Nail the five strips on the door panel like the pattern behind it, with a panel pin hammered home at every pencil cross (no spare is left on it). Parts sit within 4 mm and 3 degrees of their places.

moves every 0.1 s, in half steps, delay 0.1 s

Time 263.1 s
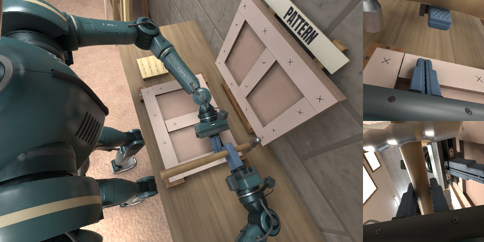C564 R549625292466499594497600500022e508611197 L546650289529544415406500467001e479604386

hold
hold
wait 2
R500500500
R502500500
hold
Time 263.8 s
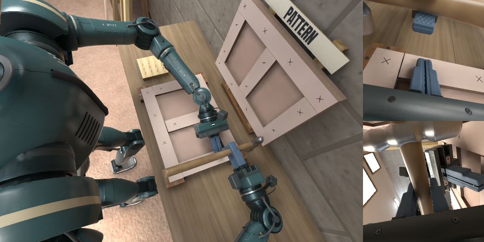C564 R549625292466499594497600500022e508611197 L546650289530544415406500467001e479604386

hold
L500500500500500500500
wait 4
L500500500500500500512
hold
hold
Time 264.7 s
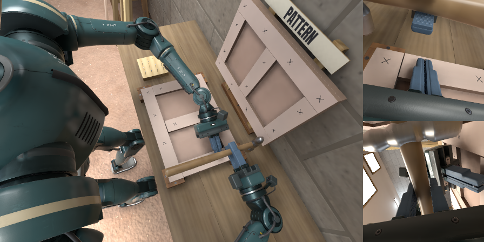C564 R550625292466499594497600500022e508611197 L546650289529544415406500467010e479604386

hold
L497496510
L490492531502500500500
R492498499 L474478543496500499500
R476494497 L453458534485500494500
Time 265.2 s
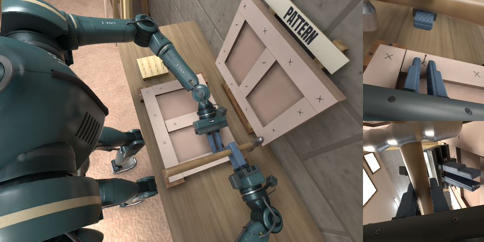C564 R549626292466499594497600500022e508611196 L543648294530544415406500467013e476603391

R457490492 L439444518473500490500
R441488488 L437436505469500490500
R433488485 L441440500471500490500
R432488484 L456454498477500493500
R439488487 L472472498484500496500
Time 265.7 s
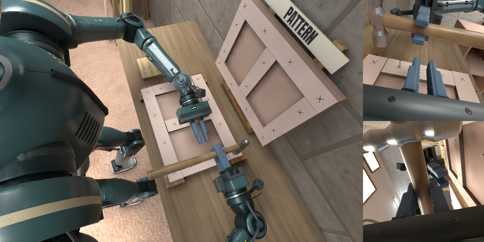C564 R534623289467500594497600499022e500606186 L528633296533520408406499466013e460612402

R453490491 L488486498492500497500
R471492494 L496496499
hold
hold
R500500500
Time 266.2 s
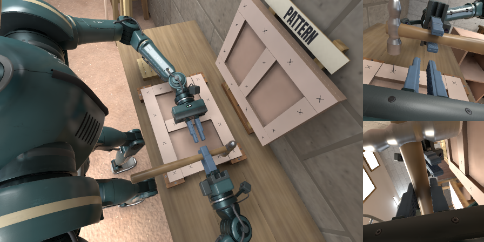C564 R527622288466499594497600500022e497603182 L526632296533516407406500466013e458614402

hold
R504466499514494488500
R513398494539484467500
R509442495
R485626504478508515500
R479658505466514529500
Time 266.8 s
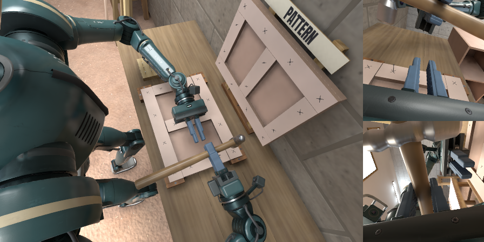C564 R528622287462495593505600508022e497607184 L526632296533516407406500466013e458614402

R505446497516496488500e508490501
R517366496530488470500
R492556503483504508500
R481638503470512528500
R507442495518494490500
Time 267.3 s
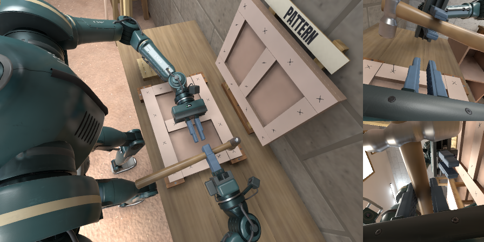C564 R526629287464498593501600502022e496608184 L526632296533516407406500466013e458614402

R517366496530488472500
R489562505482506510500
R481640503470514528500
R505448495518494490500e508492501
R517364496532488470500e520476503
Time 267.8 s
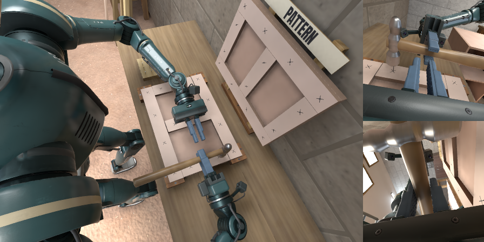C564 R527630287465496594500600504022e497607184 L526632296533516407406500466013e458614402

R493540505487504504500
R479654507459516535500
R488542500477510519500
R500430500498500498500
R502438500503498496500
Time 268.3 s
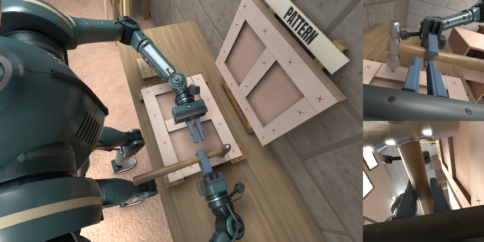C564 R526627288467500594498600499022e497604182 L526632296533516407406500466013e458614402

hold
hold
hold
hold
R511426493527490478500
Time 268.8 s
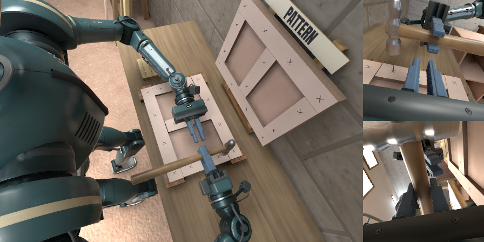C564 R526622288466500594499600500022e497603182 L526632296533516407406500466013e458614402

R518388490545484466500
R500536498505500497500
R477688507459516535500
R490548499490504511500e496502497
R517352492537486469500
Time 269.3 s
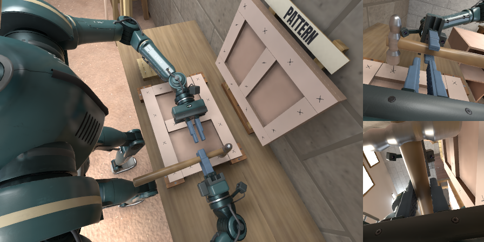C564 R528621287463492593505599511023e496607183 L526632296533516407406500466013e458614402

R506458499508496489500
R479652505464514529500 L500500500
R492544499493504509500
R517350494537486469500
R504456501508494489500e508486499
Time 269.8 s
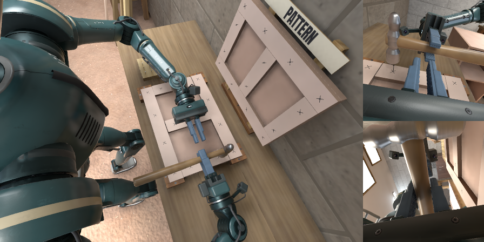C564 R528615287460490591510598515023e498606184 L526632296533516407406500466013e459614402

R477654505464512529500
R494546497492504511500
R519348493539488469500
R506452501510496487500
R479648507462514529500
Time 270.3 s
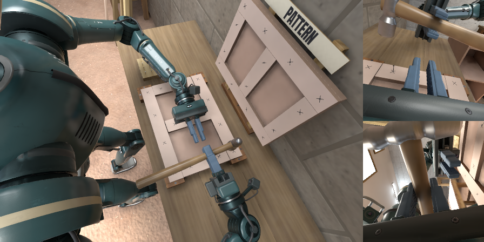C564 R528617287461492592511599513023e498606184 L526632296533516407406500466013e458614402

R481608503
R496456501494504503500
R502424500501498496500
R500466500503498496500
hold
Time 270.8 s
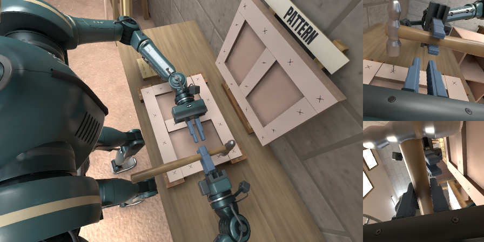C564 R526622288466500594499600500023e496604182 L526632296533516407406500466013e458614402

hold
R499434490525490479500e506492501
R501406482541484467500
R498550498500500498500
R492692515459516535500
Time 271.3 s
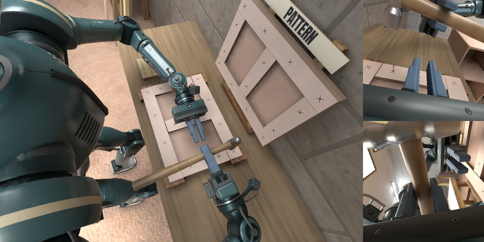C564 R526618286462493592509599511023e497605183 L526632296533516407406500466013e458614402

R496548501493504509500
R504354484537486469500
R501458496507496491500e506484497
R490652515462512527500
R498544502491502507500
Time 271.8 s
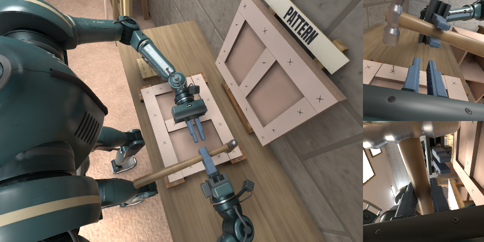C564 R526632287465499594499600501023e496608184 L526632296533516407406500466013e458614402

R504350484537486469500
R499460496507498491500
R490650513464514529500
R498546502493502509500
R506352487536486471500e511472493
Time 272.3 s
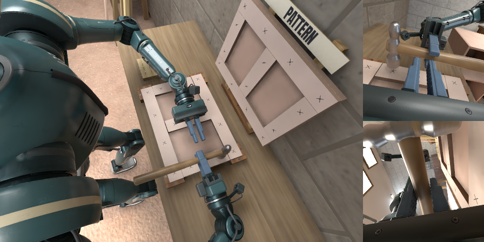C564 R526630287465497593501600504024e496608184 L527632296533516407406500466013e458614402

R500460498507496491500e505484495
R490654513464514529500e495526509
R498548502493504509500
R504352484536486471500
R501460496507496491500
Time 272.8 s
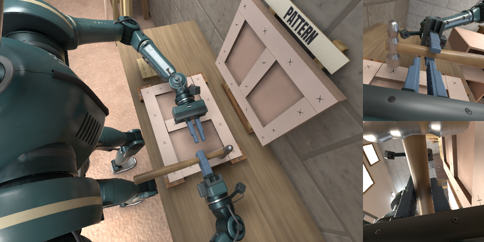C564 R526615286460490591511598516023e497606183 L526632296533516407406500466013e459614402

R492654515462514529500
R497546504493504509500
R504348484539486469500e509470491
R501456496507496491500e505486497
R492650515461514531500e497522510
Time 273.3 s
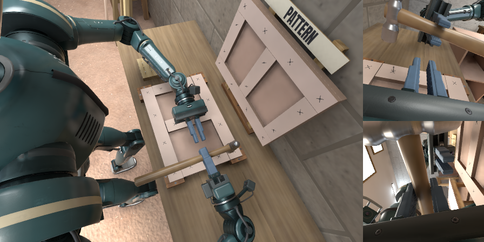C564 R526619286462493592509599512023e497606183 L526631296533516407406500466013e459614402

R494598511468512528500e496506499
R500430502498502500500
R500408498505498493500
R500460498
R500494498
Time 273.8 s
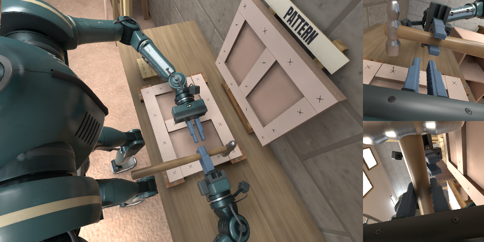C564 R526622288466500594500600500023e496603181 L526632296533516407406500466013e459614402

hold
R496488499505498497500
R482436483516490486500
R472414472523486481500
R496558501488498510500
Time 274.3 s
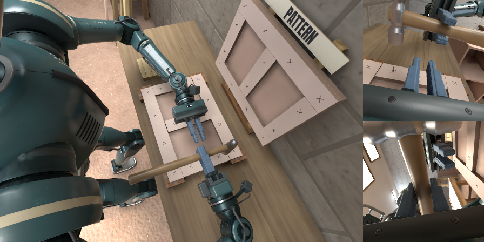C564 R523612284460494592507599510023e495600179 L526632296533516407406500466013e459614402

R522696533456510540500
R507548509490502511500
R480352473535490467500e486446468
R491462491505498491500
R516652529464510529500
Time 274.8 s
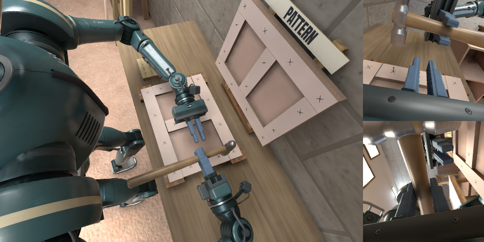C564 R523619285461498592502600504023e496602181 L526631296533516407406500467013e458614402

R507546509493502509500
R480350473537490469500
R491462491505498491500
R516656529461510531500
R507546509492502511500e507512509
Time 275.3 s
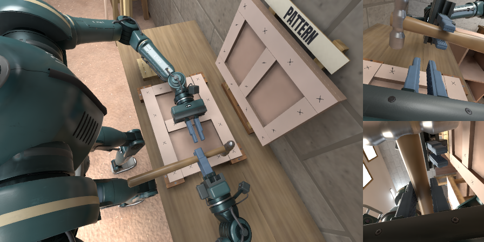C564 R525632288464503593493600494023e496607183 L526632296533516407406500466013e458614402

R480350473537490469500
R491460491507498491500
R516656529461510531500
R507546509493502509500
R480352473537490469500
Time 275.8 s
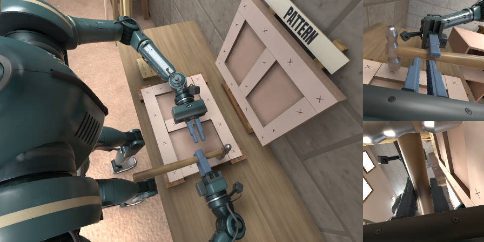C564 R524624286462498593499600501024e496606183 L527632296533516407406499466013e458614402

R491462491507498491500
R518650527464510529500e518542533
R507550509490502511500e507512509
R480348473537490469500e486450468
R489460492507498491500e495484489
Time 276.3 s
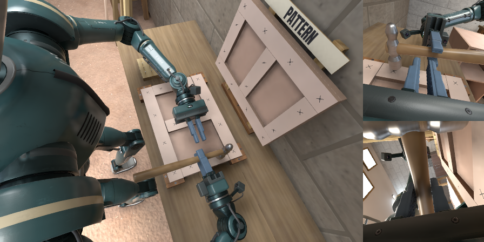C564 R523618285461495592503600506023e495602180 L527632296533516407406500467013e459614402

R516652529463510531500
R507548509492502511500
R480352471537490469500
R491458491507498491500
R518654529461510531500
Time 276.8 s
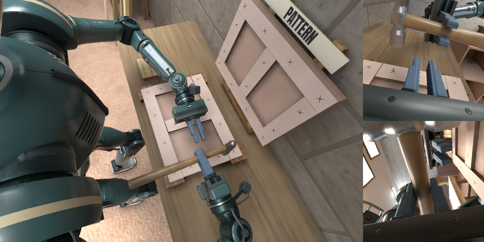C564 R523619285462498592503600504023e495603180 L526631296533516407406500467013e459614402

R507548509490502511500e507514511
R480348473537488469500e488448468
R491456491510498489500e497482490
R518650529461512531500
R520594527468510528500
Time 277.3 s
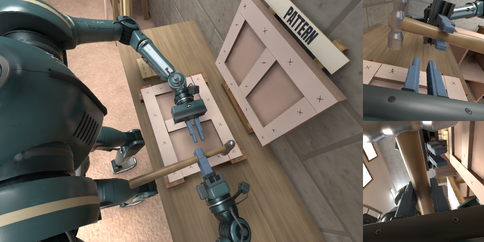C564 R525633288464504593493600493023e497606183 L526632296533516407406500466013e458614402

R502420502500500498500
R493398493
R494458497505500495500
R500494500
hold
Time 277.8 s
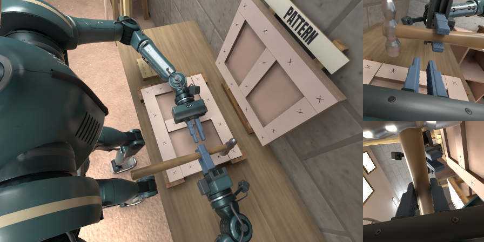C564 R525621288465504594493600494023e496601181 L526632296533516407406500466013e459614402

R498490498505498497500
R485446480518492484500
R476430470525490477500
R500570502491502507500
R524700534456510538500
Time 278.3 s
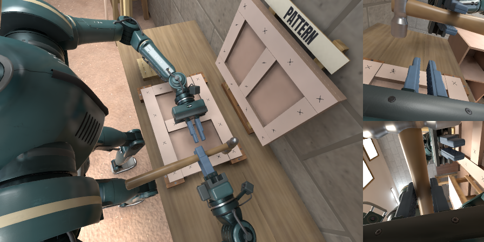C564 R523619285463501593499600498023e495601180 L526631296533516407406500467013e459614402

R505546509492502511500e507514511
R480348471535492467500e483442463
R491460491505498491500e496478487
R516654529462508529500
R507544509493502509500
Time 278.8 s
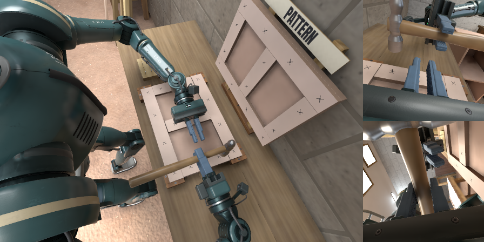C564 R525633288464506593489599489024e497605183 L526632296533516407406500466013e458614402

R480350473537492469500
R489456490507498491500
R516654529464508529500
R509548509492502513500
R480346471537492469500e485444466
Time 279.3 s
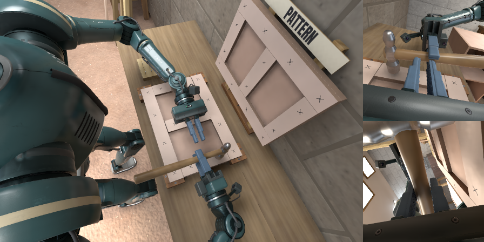C564 R525630288464503593490599492024e496606183 L527632296533516407406499466013e458614402

R489460490505498491500e500476488
R518650529466508528500
R509546509494500511500
R480348471537490469500
R489458490505498493500
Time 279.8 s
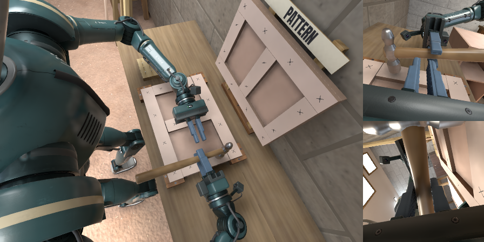C564 R522615284461498592501600502023e495601180 L526631296533516407406500467013e459614402

R516656529464510529500
R507542507495502509500
R480348471535492467500e485442466
R491458491505498493500e500474488
R516650529464508529500
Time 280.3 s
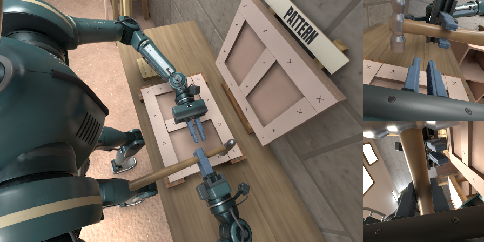C564 R523620285463502593498600497023e495601180 L526631296533516407406500467013e459614402

R507548509492502511500
R480348473537492467500
R491458491505498491500
R518652529464508529500
R507544509494500511500
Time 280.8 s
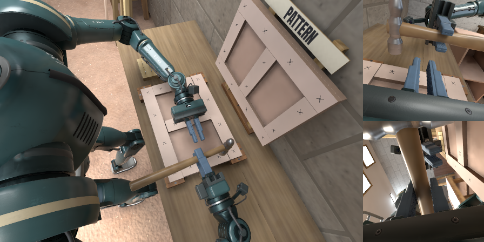C564 R525633288464507593488598488024e497606183 L526632296533516407406500466013e458614402

R478348471537490467500e483446465
R490454488507498491500e498474488
R518650529464510527500
R516594527473508520500
R494412499504502482500
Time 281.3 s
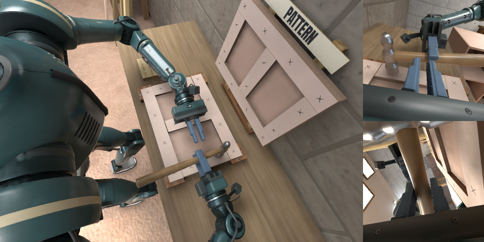C564 R525631288465509593489599487024e497606184 L527632296533516407406499466013e458614402

R486390488511500481500
R495454495
hold
hold
hold
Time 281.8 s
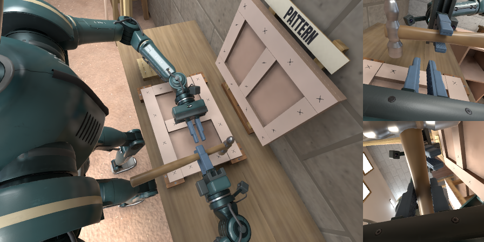C564 R524621287465507594496600491023e496600180 L526632296533516407406500466013e459614402

hold
R491448481516496488500
R486430468523494483500
R511570495490504513500
R530698528460512543500
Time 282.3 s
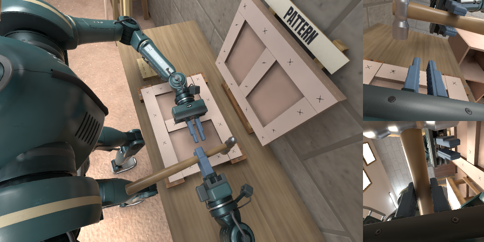C564 R524627285466507594492599490023e494599178 L526632296533516407406500466013e459614402

R507554509490502513500
R477352477531492466500e483440465
R489460492505498491500e499476490
R518648527470508530500
R509544507494502511500
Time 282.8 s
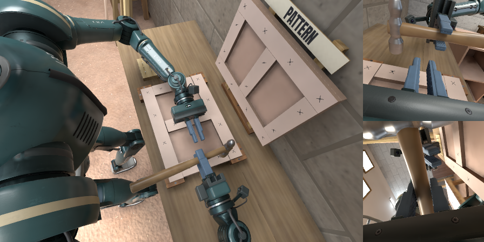C564 R525633287467509594486598486024e496604182 L526632296533516407406500466013e458614402

R477348475533492466500
R489460492503498490500
R518650527468508530500
R509546507494502511500
R478348473533490466500e483438465
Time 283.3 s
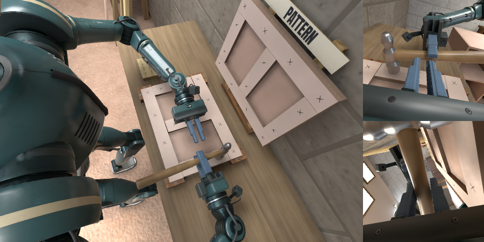C564 R525625285466504594493599493024e495605181 L527632296533516407406499466013e459614402

R489462492503498492500
R520654529465510531500
R509544507493502509500
R478348473533490466500
R489460492505498491500
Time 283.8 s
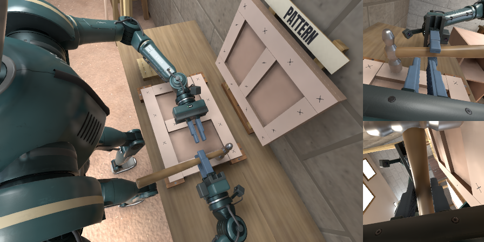C564 R524619284465503594497600495023e494599178 L527632296533516407406500467013e459614402

R518648527470508530500
R509548507494502511500e509516511
R477350475535490469500
R489460492505498493500
R518652527467508532500
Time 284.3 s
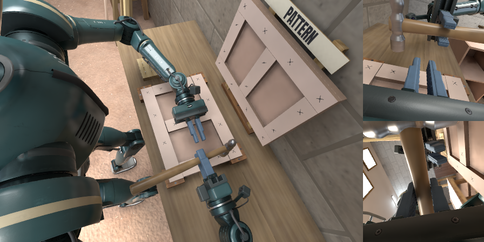C564 R523621284465505594496600493023e494599179 L526631296533516407406500467013e458614402

R509542507494502511500
R478348473533492464500
R489460492503498490500
R518654527465508531500e525554540
R509544507493502509500e509512509
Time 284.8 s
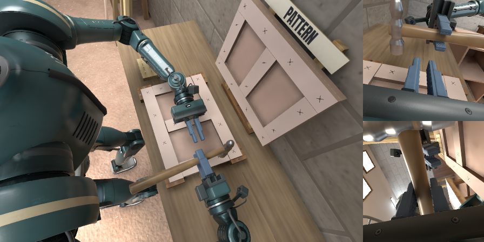C564 R526636287466509594485598485025e496605182 L527632296533516407406499466013e458614402

R478344473533492466500
R487456492505498493500
R520656529465510531500
R519596523475508519500
R490414497507500477500
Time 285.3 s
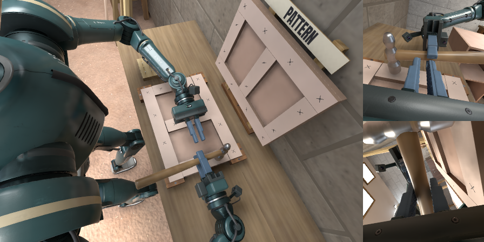C564 R526631287468511594489598485024e496605182 L527632296533516407406499466013e459614402

R482392487511498477500
R493454495
hold
R500498500502500498500
hold
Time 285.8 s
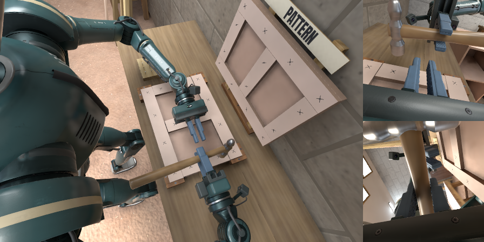C564 R524621286468509594496599490023e494599178 L526632296533516407406500466013e459614402

hold
R494450485516494488500
R489432476524490485500
R512570504494500517500e513530520
R530700532461510545500
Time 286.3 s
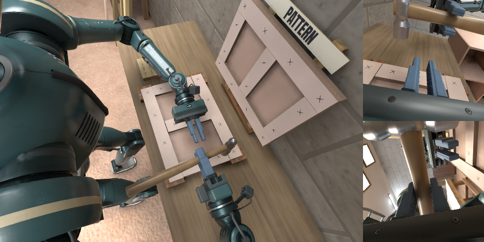C564 R524621284466505594496600494023e494600179 L526631296533516407406500466013e459614402

R507546509492502511500
R475348474531492464500
R489458492503498490500
R520656529465510531500
R519598523477508519500
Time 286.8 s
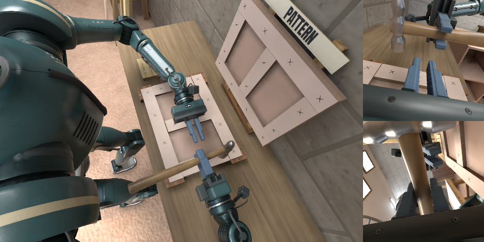C564 R526634287468511594486598484023e496605182 L526632296533516407406500466013e458614402

R490414497509500477500
R482392487514498476500
R491452495
R500494500
hold
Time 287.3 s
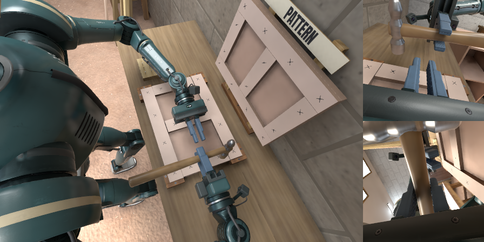C564 R524621286468509594497599489023e494599178 L526632296533516407406500466013e458614402

hold
hold
R508500501502500498500 L489500521504500503500
R514500502 L478500543510500503500
R516500504503500496500 L466502566516500504500
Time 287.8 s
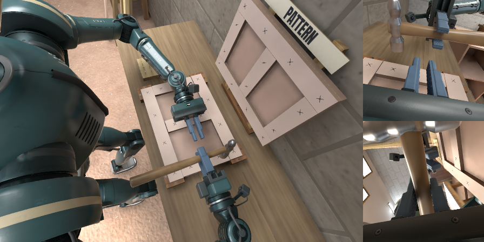C564 R526621286468509594497599490023e495600179 L524632300533520408406499466013e456611406

R516500504 L458502581518500504500
R516500504502500498500 L455502591519500507500
R518502504 L454502595519502507500e438436552
R520502505502500498500 L454502595519502507500e431444545
R523502505e514508514 L452502594517500506500
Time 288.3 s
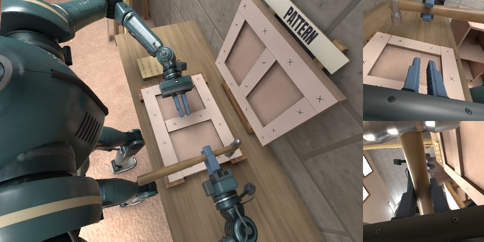C564 R531622288468507595498600491023e497603182 L511632327531539413406500466013e440595420

R525502508504500499500e516510516 L452504594515500506500
R529502508505502497500 L454504595514502504500
R529504508505502497500 L454504595512502504500
R529502506 L454504595510500503500
R527502506502500498500 L454504595506500503500
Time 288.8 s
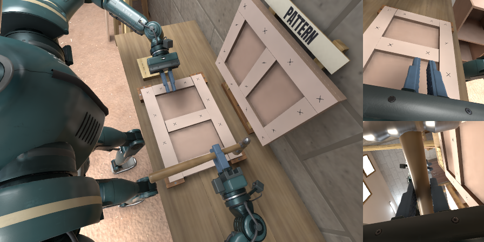C564 R538623289469505595499600494023e501606186 L499633350530548418406500466013e417587426

R527502506504500499500 L455506593504502503500
R527502508504500499500 L455506593
R527502508504500499500 L455508593502500500500
R527502508 L455508593
R527502506503500496500 L455506593
